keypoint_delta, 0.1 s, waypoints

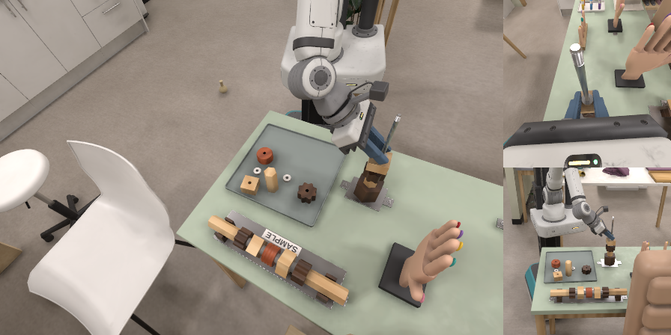R 208 480 342, 65 70 -30, -41 0 -91, 21. Camera 656, -12 82 57, 99 14 0

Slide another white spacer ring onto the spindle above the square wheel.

R500500500492501481509501519
